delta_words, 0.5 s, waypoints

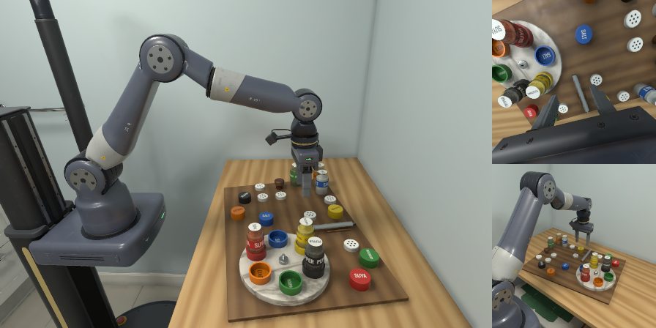R 134 388 659, 1 100 0, -4 1 100, 59. Base. Camera 556, -3 43 90, 100 6 0

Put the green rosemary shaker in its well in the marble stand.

R right 11 down 9 away 120 tipaway 0 B500500500
